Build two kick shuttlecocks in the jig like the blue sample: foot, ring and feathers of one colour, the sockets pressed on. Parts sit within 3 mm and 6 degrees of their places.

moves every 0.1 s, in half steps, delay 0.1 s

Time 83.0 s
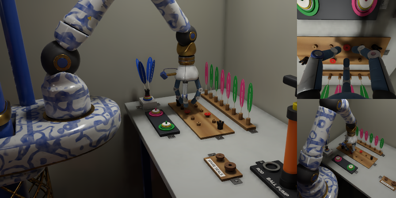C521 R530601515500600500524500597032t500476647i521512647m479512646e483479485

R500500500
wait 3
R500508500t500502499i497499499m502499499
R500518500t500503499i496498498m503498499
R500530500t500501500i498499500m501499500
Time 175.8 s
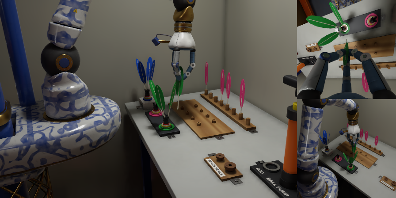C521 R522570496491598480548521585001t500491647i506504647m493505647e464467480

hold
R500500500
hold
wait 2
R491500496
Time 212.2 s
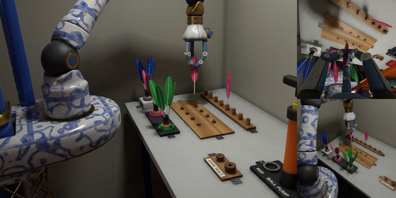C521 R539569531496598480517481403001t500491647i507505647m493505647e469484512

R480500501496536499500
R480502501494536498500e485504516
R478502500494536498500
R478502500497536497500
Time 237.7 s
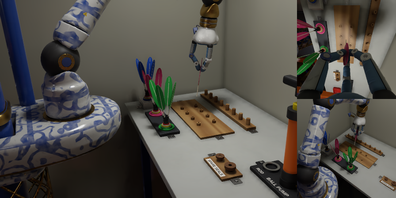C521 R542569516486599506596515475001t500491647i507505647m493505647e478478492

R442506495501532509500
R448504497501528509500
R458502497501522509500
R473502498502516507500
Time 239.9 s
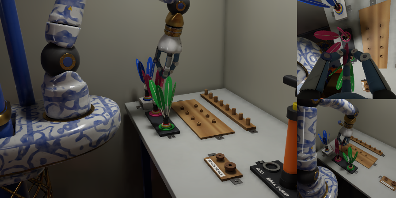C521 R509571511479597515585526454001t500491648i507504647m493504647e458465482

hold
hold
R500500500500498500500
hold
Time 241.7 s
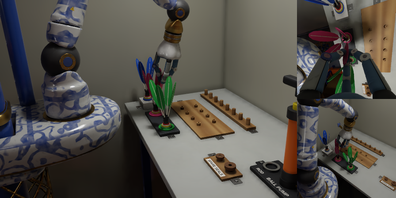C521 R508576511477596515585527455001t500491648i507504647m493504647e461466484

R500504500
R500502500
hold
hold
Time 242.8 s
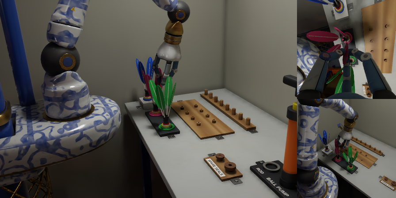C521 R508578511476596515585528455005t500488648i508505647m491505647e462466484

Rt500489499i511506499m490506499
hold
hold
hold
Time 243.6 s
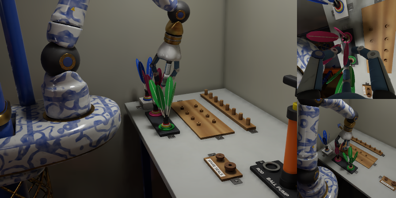C521 R508578511476596515585528455029t500476647i519511646m480511646e462466484

R503496497
R506486496
R509472493
R514450492
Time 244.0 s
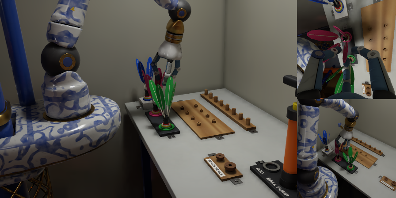C521 R509576511476596515585528455030t500476647i520511646m480511646e462466484

R517430489
R518414487502498501500
R516404487502496501500
R511418489501486498500
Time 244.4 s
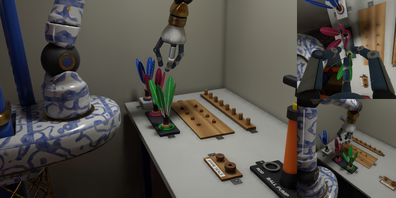C521 R512560508476596515585528456030t500476647i520511646m480511646e458464480

R506454496501474496500
R503482499502466494500
R503490499502464494500
R501490496500462494500
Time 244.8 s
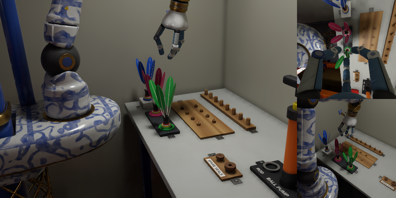C521 R514551507477597512593525474030t500476647i520511646m480511646e455463478

R503492499500462494500
R503492499502464494500
R501492498502464494500
R501492496502464494500
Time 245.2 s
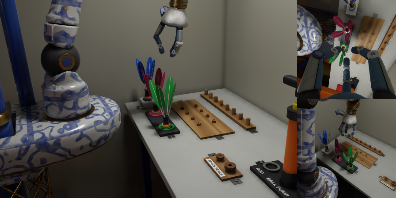C521 R514549507479597507598521500030t500476647i520511646m480511646e454462477

R501492498502462494500
R503492499502462494500
R501492498502464494500
R501492498502464494500
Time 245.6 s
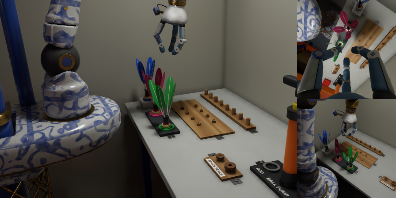C521 R515548506482598503595517527030t500476647i520511646m480511646e453462477

R501492498503464493500
R501492498503464493500
R501492498502464494500
R503492497500464494500
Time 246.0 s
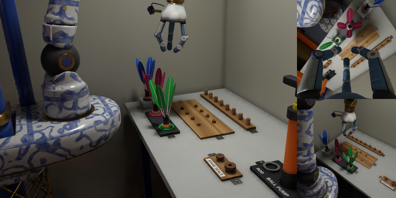C521 R515546506486599501585511551030t500476647i520511646m480511646e451461476

R503490499502464494500
R501490498502462494500
R501492496502462494500
R501492496503464493500
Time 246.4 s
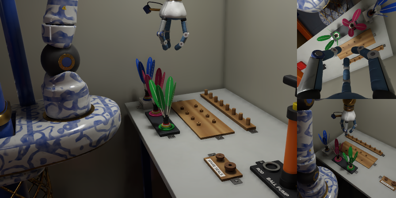C521 R515544505490600499569507572030t500476647i520511646m480511646e449461475

R501492496503464493500
R501492498500464494500
R501492498500464494500
R501492498502464494500
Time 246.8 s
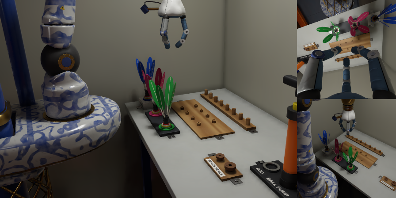C521 R516543505496600498548504588030t500476647i520511646m480511646e447460473

R501492496502466494500
R501494498501474496500
R501496498501482496500
R501496498501490498500
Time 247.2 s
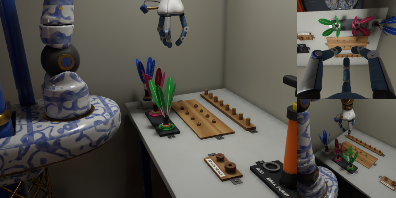C521 R516541504499600499527501596030t500476647i520511646m480511646e445460472

R500498500
hold
hold
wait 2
R501502496500504500500t500502500i499499500m501499500
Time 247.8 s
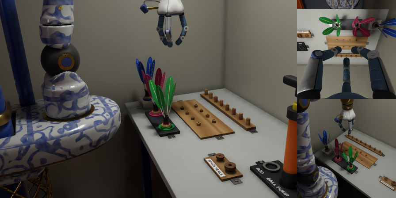C521 R516541504500600499525501597030t500476647i520511646m480511646e444460471

R500504494499510502500t500504499i497498499m503498499
R500506487500520504500t500503500i499499500m502499500
R502508484500528504500t500503499i498499499m503499499
R504510478500534506500t500502499i497498499m503499499
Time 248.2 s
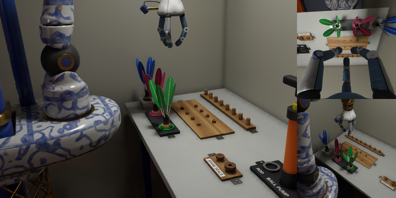C521 R516542503498600500532501595025t500479646i518510646m482510646e445460471

R504512478500536506500t500501500i499500500m501500500
R504514478500538506500t500502499i498499499m502499499
R502512477498538506500m501499500
R503512475497538507500t500499501i501500501m499500501
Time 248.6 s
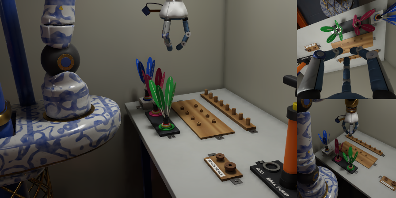C521 R517545498494600500555503584021t500481646i516510646m484510646e447460472

R504512478499538508500t500498501
R504512478500538506500m498501501
R504512478500536506500
R503512475500536506500
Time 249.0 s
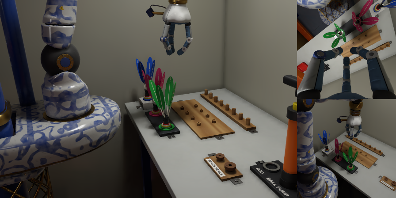C521 R518547494489599502576507565023t500480646i517510646m483510646e449461472

R505512476500538506500
R503512475498538506500
R502512477498536506500
R504512478500538506500
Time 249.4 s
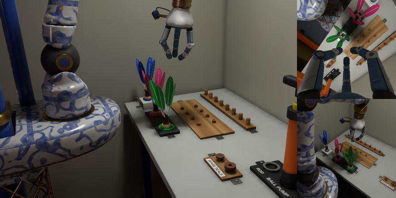C521 R518550489485599505590511542024t500480646i517510647m483510647e452461472

R504512478500538506500
R503512475500536506500
R502512477500536506500
R502512477500538506500
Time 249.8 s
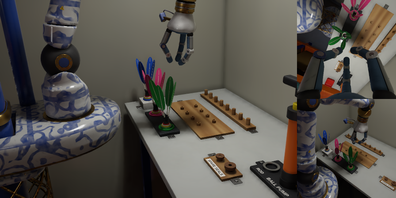C521 R519552484482598509597516517024t500480646i517510647m483510647e454462472

R502512477500538506500
R503514475499538508500
R503514475497536507500
R503518480498534506500e511504506
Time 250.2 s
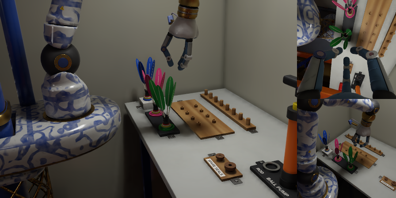C521 R519555479480597514597521489024t500480646i517510647m483510647e457462471

R499520485499530504500
R497524492501520503500
R496524499
R497518501
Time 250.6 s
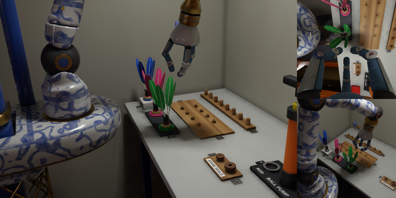C521 R519559476480597517592524469024t500480646i517510647m483510647e459463472

R497510501
hold
hold
hold
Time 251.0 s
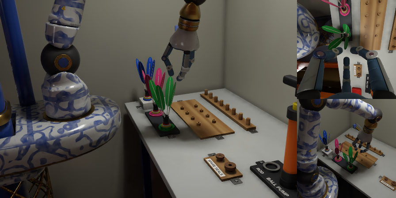C521 R519562476480596517592524469024t500480646i517510647m483510647e460464472

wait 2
R499508502
R496516505
R493528506
R493536508
R493538508
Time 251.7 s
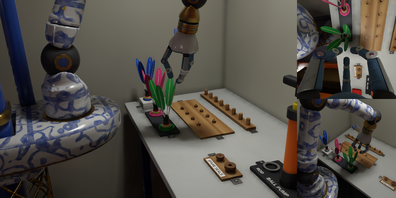C521 R518565477480596517592524469024t500480646i517510647m483510647e461464473

R493534506
R496524505
R497518503
R497510501
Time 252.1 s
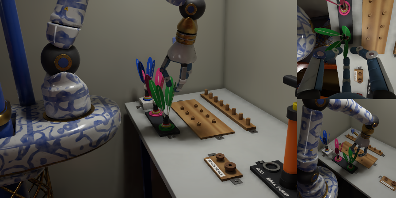C521 R517572478480596517592524469024t500480646i517510647m483510647e463465474

R497504501
hold
R500500500
hold
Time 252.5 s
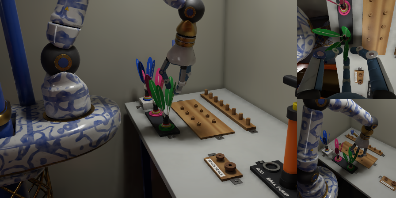C521 R517574479480596517592524469024t500480646i517510647m483510647e464465474

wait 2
Rt500505500i496498500m504497500
R497498501
Rt500505500i496498500m504497500
Rt500505500i495498500m505498500
Rt500505500i496498500m505498500
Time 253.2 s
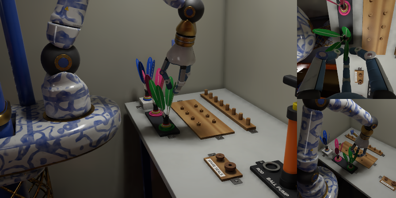C521 R516574479480597517592524469015t500485646i514508647m486508647e463465474

Rt500505500i496497500m505498500
Rt500505500i495497500m505497500
R500502500499502502500t500505500m505497500
R500502500497510503500t500500499i495497500m505497500
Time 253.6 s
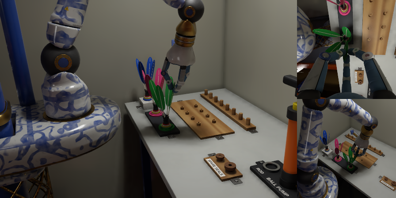C521 R516574479480596517592524469005t500490647i510506647m491506647e463465474

R500500500495518502500t500502499i498498499m502498499
R498498499495522502500t500504498i496497497m503497497
R498500499496522505500
R500500500497514503500m504497497
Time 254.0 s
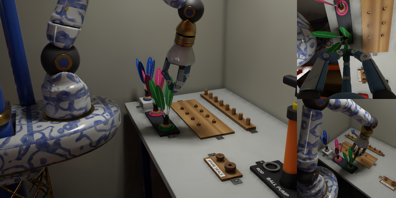C521 R516574479480597517587525458001t500490647i507505647m493504647e463465475

hold
hold
hold
hold
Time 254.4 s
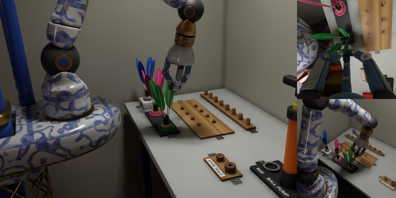C521 R516574479480597517584525453001t500491647i507505646m493505647e463465475

Rt500502499i498498499m502499499
Rt500499500i499500500m501500500
Ri501501500m499500500
Rt500498500i502501500m498501500
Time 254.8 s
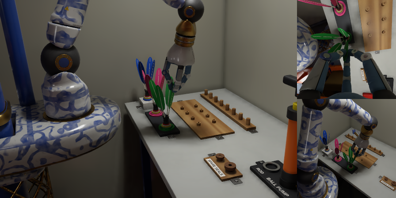C521 R516574479480597517584525453002t500491647i507505647m493505647e463465475

Rt500498500i502501500m497501500
Rt500497500i503501500
Rt500492500i507504500m492504500
Rt500492500i508504500m492504500
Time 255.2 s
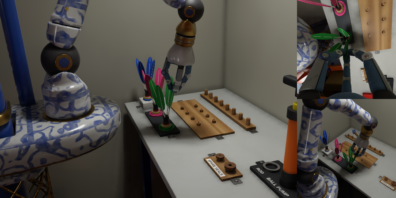C521 R516574479480597517584525453006t500488647i509506647m491506647e463465475

hold
hold
hold
Ri501500500
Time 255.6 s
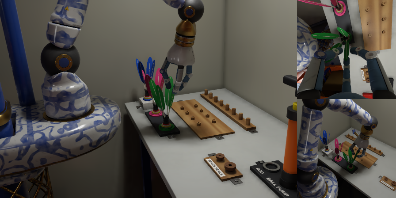C521 R516574479480597517584525453023t500480647i517510647m483510647e463465475

hold
R503500499
R503498499
R503496497
R506484496
R509468493
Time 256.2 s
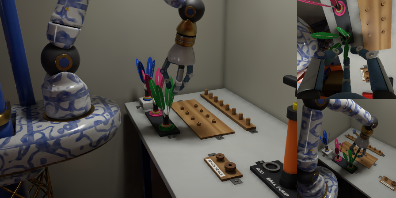C521 R517574479480597517584525453023t500480647i517510647m483510647e463465475

R512448490
R514428486
R502430494496506494500
R476458512490514486500
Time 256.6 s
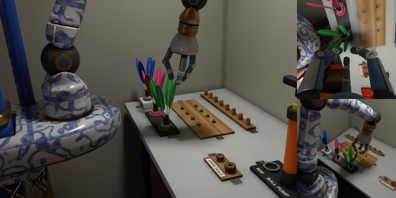C521 R519563477480597517584525453023t500480647i517510647m483510647e460464473

R453482527487520478500
R445494533484522475500
R445498533484522475500
R446500535485524473500
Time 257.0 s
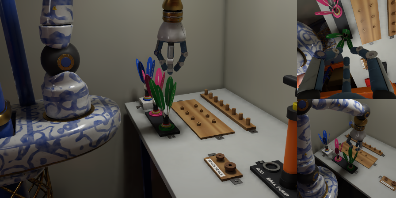C521 R512558480496599510580509441023t500480647i517510647m483510647e442459466

R446498535485524473500
R446498535484524475500
R449502532483522477500
R455508530485522477500
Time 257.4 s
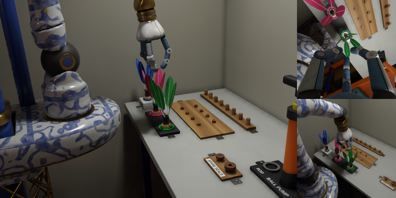C521 R501557487516599497569487429023t500480647i517510647m483510647e426459457

R469514520489516483500
R486522508495508492500
R500522500
R505514498
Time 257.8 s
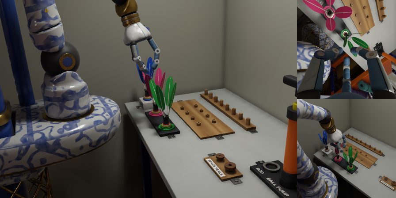C521 R494560491528595487558472423023t500480647i517510647m483510647e421459457

hold
hold
R500500500
hold
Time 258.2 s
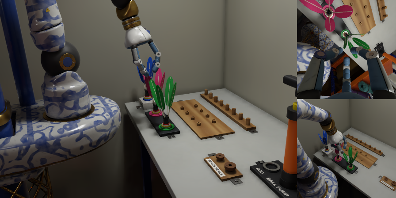C521 R495562491528595487558473423023t500480647i517510647m483510647e423459458

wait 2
R503508499
R503518497
R506530496500502500500
R508538497
R510538495
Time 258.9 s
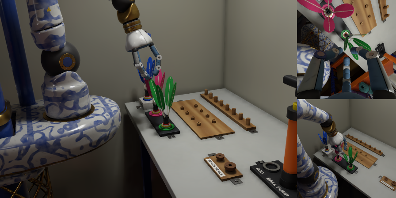C521 R496566490528595487558473423023t500480647i517510647m483510647e425459460

R510534495
R508524497
R505518498
R503510497
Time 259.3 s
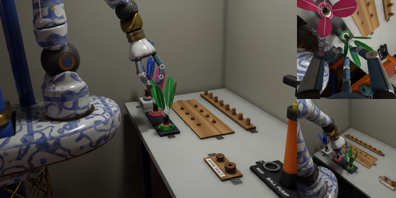C521 R498573490527595487557473423023t500480647i517510647m483510647e431458464

hold
R500502500
hold
R500500500
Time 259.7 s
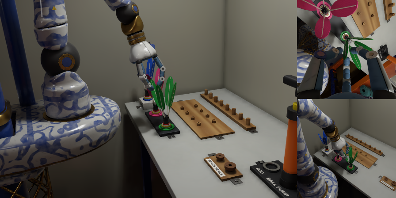C521 R498574489528595487557473423023t500480647i517510647m483510647e432458465

hold
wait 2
R502498501t500506500i495497500m505497500
R503498499
R503498499t500506500
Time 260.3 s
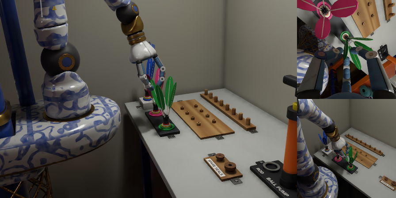C521 R498574489528595487557473423019t500483647i516509647m485509647e432458465

Rt500506499i495497499m505497499
Rt500506500i495497500m505497500
Rt500506500m505497500
Rt500505500i496497500m504497500
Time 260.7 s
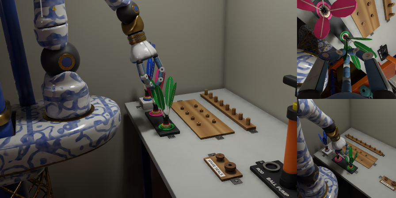C521 R499574489528595487557473423006t500490647i510506647m490506647e432458465

R500500500500498500500t500500499i499499499m505496499
R500500500497490501500t500504498i496497498m504497498
R500500500495484502500i496497497m504497497
R502500501495480502500t500506498m502498498
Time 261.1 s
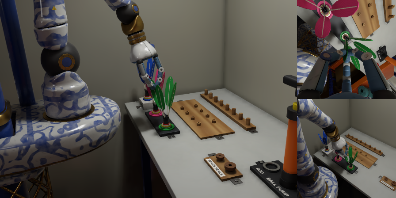C521 R499574489528595487561472426002t500491647i508505647m493505647e432458465

R502500501495480502500t500504498
R500500500494478504500t500504498i498497499
R500500500494478504500
R500500500495480502500
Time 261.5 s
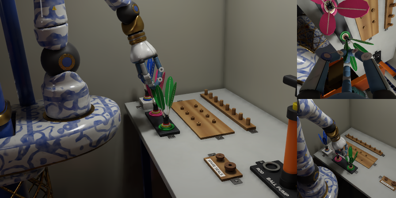C521 R499574489528595487572471437001t500492647i508505646m493505647e432458465

R500500500493480502500
R500500500492480503500
R502500501494480504500
hold
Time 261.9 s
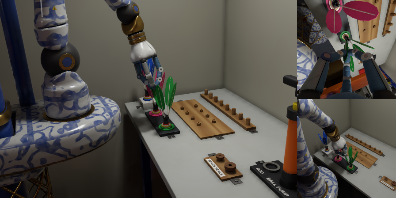C521 R499574490528595487581469450001t500492647i508505647m493505647e433458465

R500500500500496500500
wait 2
Rt500502499i499498499m501498499
Rt500501500i499500500m501500500
Rt500499500i501501500m499501500
Rt500498500i502501500m498501500
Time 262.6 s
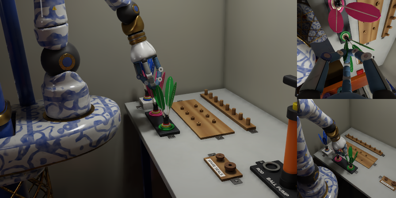C521 R499574490528595487583470453002t500491647i508506647m493506647e433458465

Rt500497500i503501500m497501500
Rt500497500i503501500m497501500
Rt500492500i507504500m493504500
Rt500491499i507504500m492504500
Rt500493499i506503500
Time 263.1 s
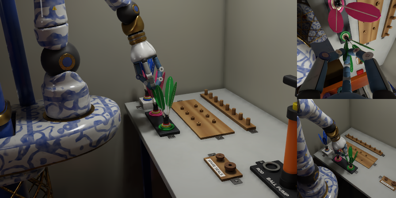C521 R499574490528595487583470453010t500487647i511507647m490507647e433458465

hold
Rm498500500
hold
R500498500
R498496499
